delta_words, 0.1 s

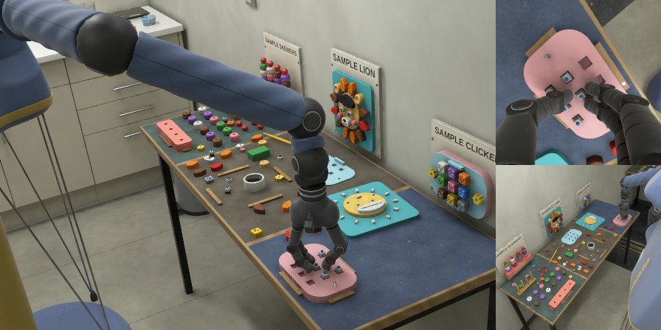R 62 894 1238, 0 100 -1, -96 0 29, 17, tips 0 -20 176, 15 19 178, -15 21 178. Base. Camera 1735, -5 45 89, 99 11 0

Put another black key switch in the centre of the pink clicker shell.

R up 2 close 2t500501500i500498500m500499500 B500500500
